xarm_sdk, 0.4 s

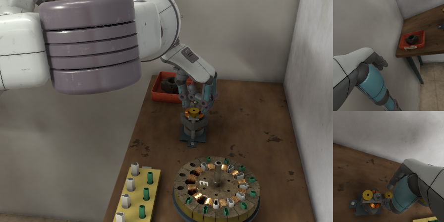R 816 -159 110, 2 1 -100, 51 -86 0, 16, tips 22 32 153, 23 84 155, 9 53 90. L 642 263 138, 0 0 -100, -100 0 0, 119, tips 21 14 152, 30 -130 154, 6 -130 154. Base. Camera 377 -862 652, 37 74 -56, 89 -45 0
right.set_servo_cartesian([815.6, -159.1, 110.0, -179.7, -1.2, 30.7])
right.set_gripper_position(117)
right.move_thumb(21.7, 31.7, 153.3)
right.move_index(22.6, 84.3, 155.0)
right.move_middle(8.9, 52.8, 89.9)
left.set_servo_cartesian([642.3, 263.2, 137.8, 180.0, 0.0, -90.0])
left.set_gripper_position(850)
left.move_thumb(21.3, 13.5, 151.9)
left.move_index(29.9, -129.6, 153.6)
left.move_middle(5.7, -130.1, 154.5)
base.move(0.0, 0.0, 0.0)

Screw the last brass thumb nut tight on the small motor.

right.set_servo_cartesian([811.4, -160.6, 114.2, -180.0, -0.1, 30.2])
right.set_gripper_position(121)
right.move_thumb(21.3, 31.5, 153.9)
right.move_index(22.0, 84.1, 154.9)
right.move_middle(8.9, 53.0, 92.1)
left.set_servo_cartesian([642.4, 263.2, 137.9, 180.0, 0.0, -90.0])
